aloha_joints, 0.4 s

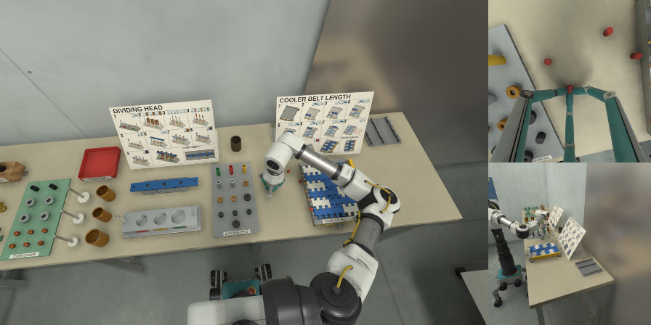R joints 65 48 -65 107 -106 99 12, 468 -167 16, 0 0 -100, -74 -67 0, 5, tips 0 -11 199, 10 7 199, -2 1 198. Torso joints 368. Base. Head -6 60. Camera 68 -15 997, 49 -5 -87, -10 -99 0
[1.131, 0.835, -1.136, 1.865, -1.856, 1.730, 0.206, 0.03, 0.000, -0.011, 0.199, 0.010, 0.007, 0.199, -0.002, 0.001, 0.198, 0.368, 0.000, 0.000, 0.000, -0.100, 1.050]

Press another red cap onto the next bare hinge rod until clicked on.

[1.120, 0.919, -1.080, 1.932, -1.816, 1.769, 0.528, 0.00, 0.000, -0.007, 0.198, 0.006, 0.003, 0.197, -0.001, 0.000, 0.198, 0.368, 0.000, 0.000, 0.000, -0.100, 1.050]
